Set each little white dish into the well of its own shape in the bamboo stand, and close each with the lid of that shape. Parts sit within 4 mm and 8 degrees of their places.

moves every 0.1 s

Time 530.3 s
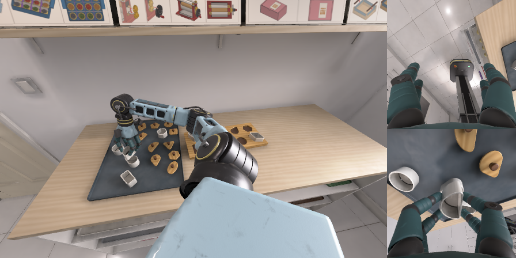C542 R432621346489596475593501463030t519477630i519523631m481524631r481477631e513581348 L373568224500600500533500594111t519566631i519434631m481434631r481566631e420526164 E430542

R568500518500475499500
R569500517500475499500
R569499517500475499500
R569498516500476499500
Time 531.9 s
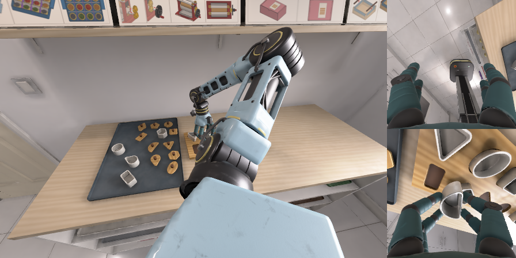C542 R523621367518596480573500568030t519477630i519523631m481524631r481477631e554521333 L373568224500600500533500594111t519566631i519434631m481434631r481566631e420527164 E430542

R569499511500476499500
R565500510500477499500
R558502508501479499500
R544504506501485499500
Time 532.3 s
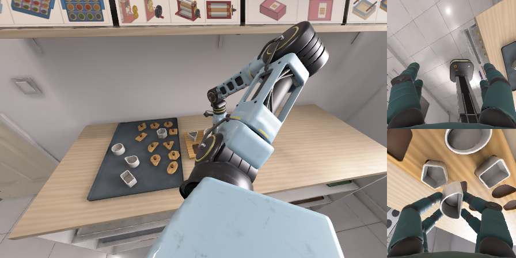C542 R545621372523596485552500585030t519477630i519523631m481524631r481477631e559519327 L373568224500600500533500594111t519566631i519434631m481434631r481566631e419527164 E430542

R530505504501490499500
R516504502
R508502500500497500500
R503500499
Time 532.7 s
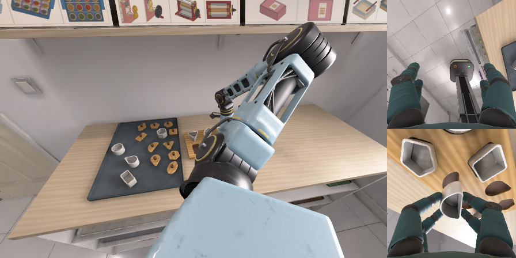C542 R552623373525596488545500589030t519477630i519523631m481524631r481477631e561519326 L373568224500600500533500594111t519566631i519434631m481434631r481566631e419527164 E430542

hold
hold
R500504499501500500500
R499510498502501500500
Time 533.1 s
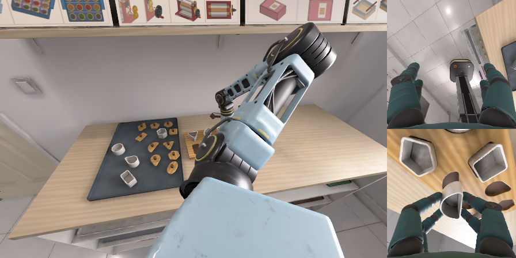C542 R552624373524596488544500590030t519477630i519523631m481524631r481477631e561519326 L373568224500600500533500594111t519566631i519434631m481434631r481566631e419527164 E430542

R499517498
R500520498
R500518499501500500500
R500514499
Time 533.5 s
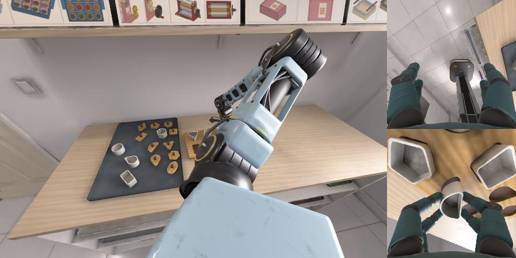C542 R552630373524596489545499589030t519477630i519523631m481524631r481477631e560522329 L373568224500600500533500594111t519566631i519434631m481434631r481566631e419527164 E430542

R500511499
R500510498
R500509499
R500508499
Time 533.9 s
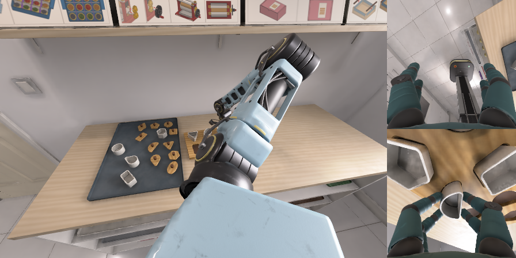C542 R552634373524596489545498589030t519477630i519523631m481524631r481477631e559524331 L373568224500600500533500594111t519566631i519434631m481434631r481566631e419527164 E430542

hold
Rt500510498i501480493m501480493r501519494
hold
hold
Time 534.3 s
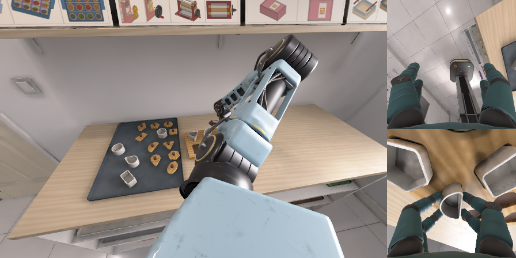C542 R552635373524596490545498589030t519477631i519523631m481523631r481477631e559524332 L373568224500600500533500594111t519566631i519434631m481434631r481566631e419527164 E430542

R501500498t500505499i500490497m500490497r500510497
Rt500500499i500501500m500501500r500501500
Rt500498500i500502500m500502500r500498500
R501500499t500496500i500504500m500504500r500496500
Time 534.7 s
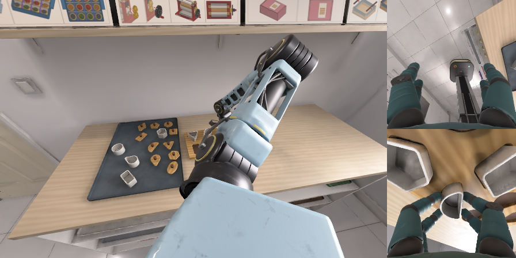C542 R552635373524596490545498589034t519475630i519526631m481526631r481475631e559524332 L373568224500600500533500594111t519566631i519434631m481434631r481566631e420527164 E430542

Rt500494500i500506500m500506500r500493500
Rt500493500i500506500
Rt500496500i500504500
hold
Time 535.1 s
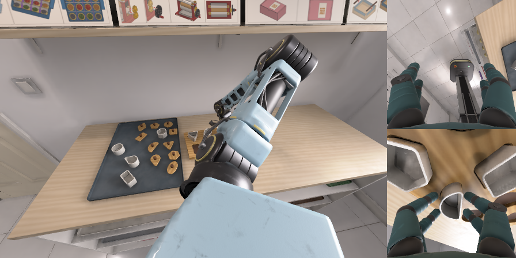C542 R552635373524596490545498589046t519469630i519531631m481531631r481470631e559524332 L373568224500600500533500594111t519566631i519434631m481434631r481566631e419527164 E430542

R500494499
R500486499
R498478498
R494472498
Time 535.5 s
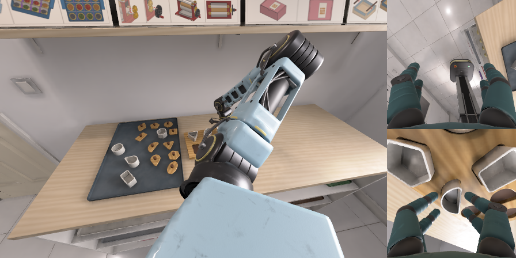C542 R551630373524596490545498589046t519469630i519531631m481531631r481469631e559522330 L373568224500600500533500594111t519566631i519434631m481434631r481566631e419527164 E430542

R481473497500501500500
R462479496500502500500e496496500
R446487494
R436493491499503500500
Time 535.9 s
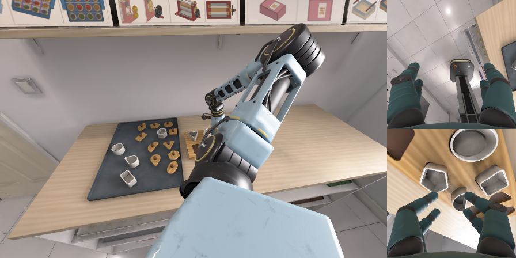C542 R538624372525596490546498589046t519469630i519531631m481531631r481469631e558520329 L373568224500600500533500594111t519566631i519434631m481434631r481566631e419527165 E430542

R432497489499503500500
R431499486499503501500
R432499484500503501500
R433499481500503501500
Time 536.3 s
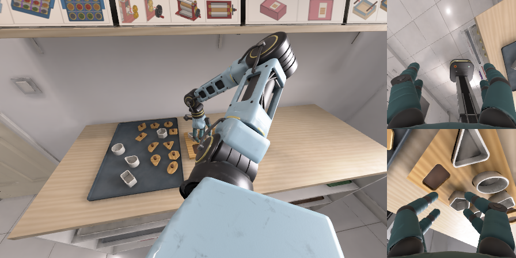C542 R515623367525596488549498587046t519469630i519531631m481531631r481469631e552524336 L373568224500600500533500594111t519566631i519434631m481434631r481566631e420526164 E430542

R433499479500503501500
R433500477499503501500
R434500475499504501500
R435500472
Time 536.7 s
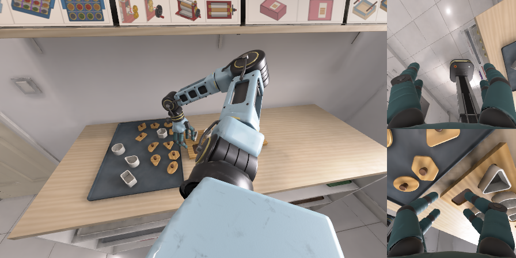C542 R492623360524596487552499585046t519469630i519531631m481531631r481469631e545534345 L373568224500600500533500594111t519566631i519434631m481434631r481566631e420526164 E430542

R437500470500504501500
R438499468500503501500
R439499466500504501500e463588512
R440500465500504501500e454588503
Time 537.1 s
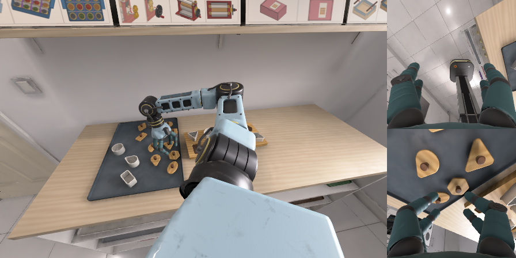C542 R471623349523596485556499583047t519469630i519531631m481531631r481469631e536557352 L373568224500600500533500594111t519566631i519434631m481434631r481566631e420526164 E430542

R440500461500503501500e444573496
R441501458500502500500e439550493
R442501456500502500500e439528492
R443502455500502501500e439513491
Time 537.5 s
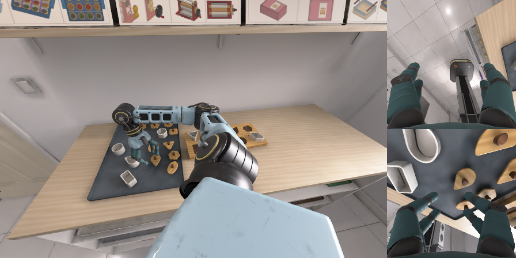C542 R451624335523596484559499581047t519469630i519531631m481531631r481469631e517577350 L373568224500600500533500594111t519566631i519434631m481434631r481566631e420526164 E430542

R447503456500503501500e444504490
R453506458e448501488
R463507465500502501500e459501488
R474507474
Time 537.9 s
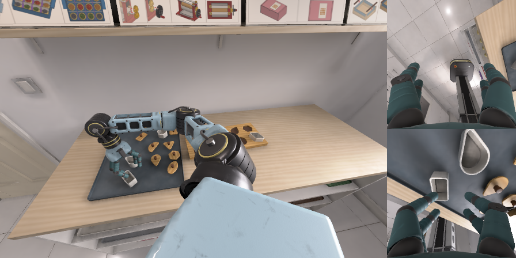C542 R436626322523596483561499579047t519469630i519531631m481531631r481469631e500579346 L373568224500600500533500594111t519566631i519434631m481434631r481566631e420526164 E430542

R485506484
R493504492
hold
hold
hold
